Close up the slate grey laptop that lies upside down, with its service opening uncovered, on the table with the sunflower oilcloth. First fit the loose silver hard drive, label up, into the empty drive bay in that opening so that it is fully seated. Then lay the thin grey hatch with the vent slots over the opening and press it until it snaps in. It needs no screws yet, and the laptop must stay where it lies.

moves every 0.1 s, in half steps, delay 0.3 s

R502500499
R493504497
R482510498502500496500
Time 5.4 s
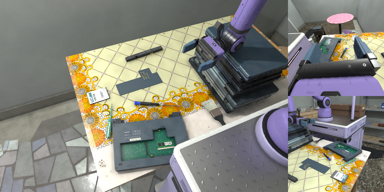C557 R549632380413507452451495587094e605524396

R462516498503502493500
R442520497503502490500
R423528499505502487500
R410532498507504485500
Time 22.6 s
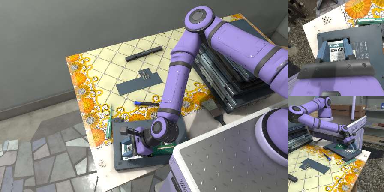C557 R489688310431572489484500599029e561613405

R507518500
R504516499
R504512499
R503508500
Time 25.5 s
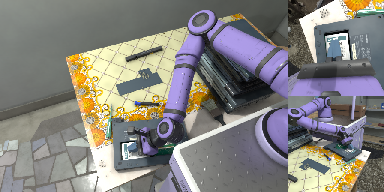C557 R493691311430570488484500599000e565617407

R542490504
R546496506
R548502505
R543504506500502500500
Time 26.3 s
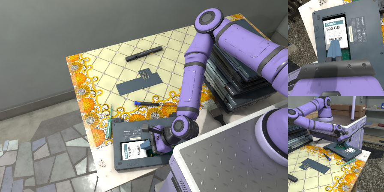C557 R507690314430571490486500599000e573618411

R507502500502494499500
R512502499500488497500
R512506499500486497500
R509508499500488497500
R506510498500492497500
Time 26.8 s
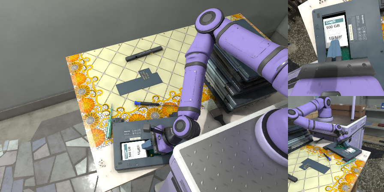C557 R507690314430571489484500599000e574617411

R503510498
R499506498
R496502498
R493500497
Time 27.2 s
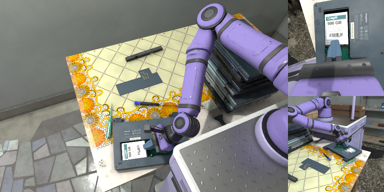C557 R509691314433572483476500597000e574614412

R493502497
R494502499
R497502500
hold
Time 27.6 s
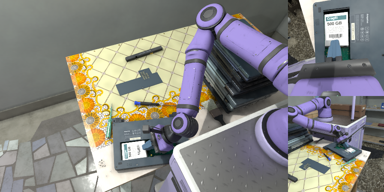C557 R507692313433573483475500597000e573614411

hold
R502502499
hold
hold
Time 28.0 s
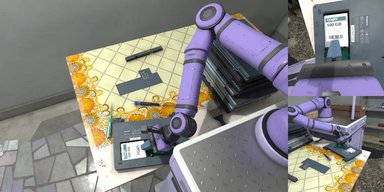C557 R507692314433573483475500597000e573613411

R499502498
hold
R499502498
R499500498
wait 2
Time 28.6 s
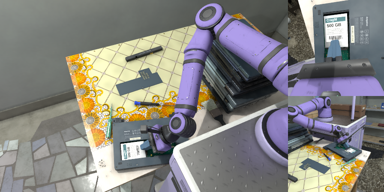C557 R506692314433573483476500597000e572613411

R500496497
R496490498
R483490497
R471496494
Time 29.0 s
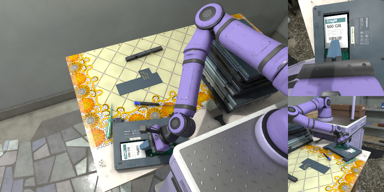C557 R506692314433573483475500597000e572613411

R464498491
R464500494
R470500497
R478502496
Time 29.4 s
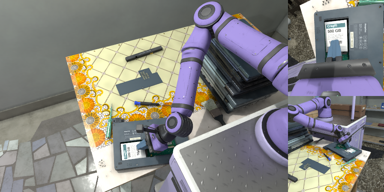C557 R502690313433573483475500597000e569611410

R487506495
R493510497
R499510498
R502508499
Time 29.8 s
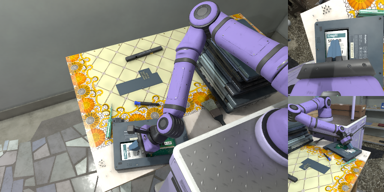C557 R495690312434573483475500597000e565610408

R503506498
R503506498
R504508499
hold
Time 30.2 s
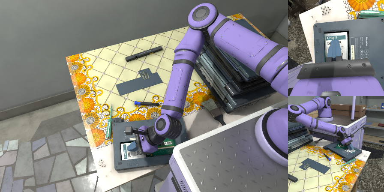C557 R493692312433573483475500597000e564611407

R506510498
hold
hold
R506494498
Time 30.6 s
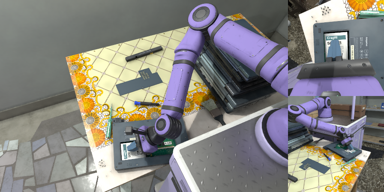C557 R493692312433572483475500597000e564611407

R506476501
R504452509
R506436523500498500540
R510432552500496497540
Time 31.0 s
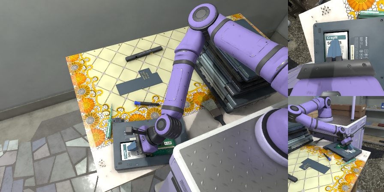C557 R494691312433573483475500597000e564609408

R513438577502496496540
R516452594502496496540
R516468602502494496540
R515482607499494496526
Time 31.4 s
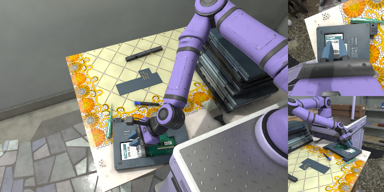C557 R495680318434573482474500597029e569596411

R515490607499496496500
R516492609502496496500
R517494606502496496500
R518494608502496496500
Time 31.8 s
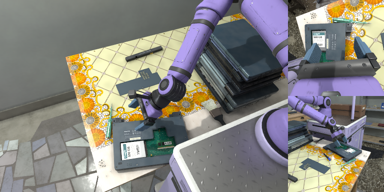C557 R497672340437576480470500595094e585574415

R516494609502494496500
R516496609502494496500
R516500609502496496500
R514514606502496496500
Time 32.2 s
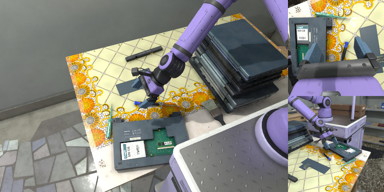C557 R500670363440578479467500595094e597559414

R509532599502496496500
R503558584503496498500
R498578563
R494576533502498499500
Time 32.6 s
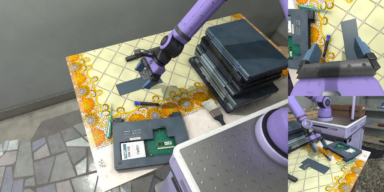C557 R503671387444580478464500593094e599549410

R495556511
R497538500
R499526496500502500500
R500514497
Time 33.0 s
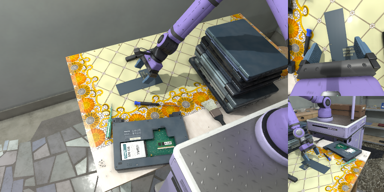C557 R503685401445581477461500592094e594559414

R500508497
hold
hold
hold
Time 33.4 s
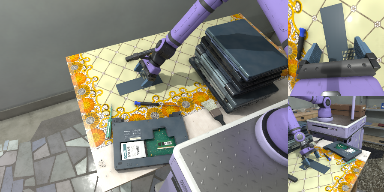C557 R502691401446581478462500592094e593565415

R503502498
R500506497
R499510496
R499510496500498500500
R499510496
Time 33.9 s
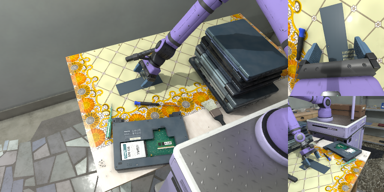C557 R502692401446581478462500592094e593565415

R499512496
R499512496
R499510496
R499510496
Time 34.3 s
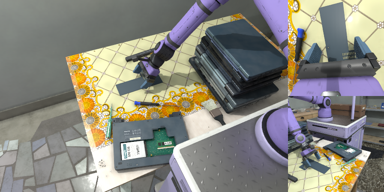C557 R501694400446581477461500592094e592567415

R498510497
R499510498500498500493
R502508499
R503508498
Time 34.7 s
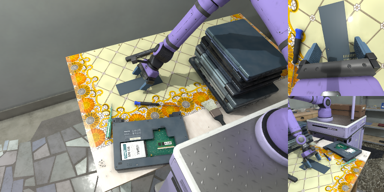C557 R500696400446581477461500592094e591570416

R503508498
R503510498
R503500498
hold
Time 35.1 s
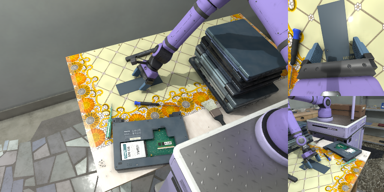C557 R500698400446581477460500592087e590571416

hold
hold
hold
hold
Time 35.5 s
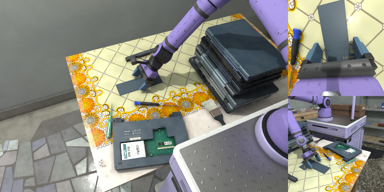C557 R500698400446581477460500592087e590571416

R503502498
R503506498500500500493
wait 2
R502506499500502500493
hold
R503506498500500500493
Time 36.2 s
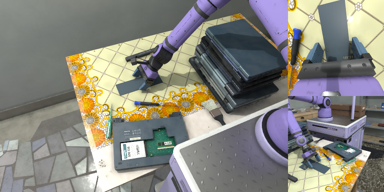C557 R500698400446581477460500592081e590571416

hold
hold
hold
hold
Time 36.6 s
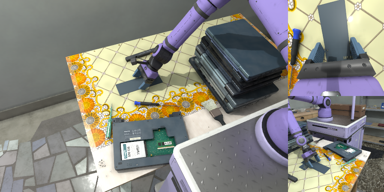C557 R500698400446581477460500592074e590571416

R502496496
R502482496
R502460489
R506444478
R509442451500504500500
R512448425500510500500
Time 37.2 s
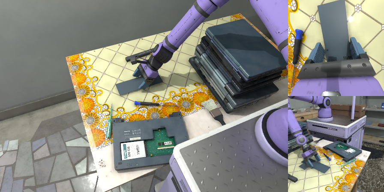C557 R500695399446581477460500592074e590569415

R515466404498512501500
R517484397498510501500
R516496395500510500500
R516500395500510500500
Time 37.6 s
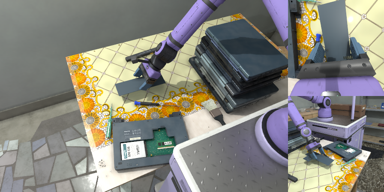C557 R501683387445581480465499594074e593559413

R516504392500510500500
R518504391500510500500e465564506
R518502394500510500500e453562499
R516502395500510500500e445564495
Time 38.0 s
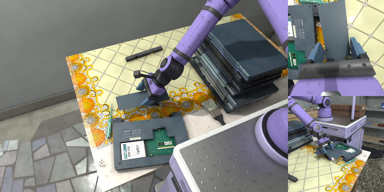C557 R504682365444581484472500596074e596568417

R516502392500510500500e436568489
R516504395500510500500e428568482
R516508395500508500500
R517514400500504500500
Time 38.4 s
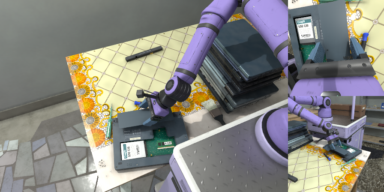C557 R507682342443581488480500598074e590582418

R514518416500502500500
R509520444
R506520471
R505518487
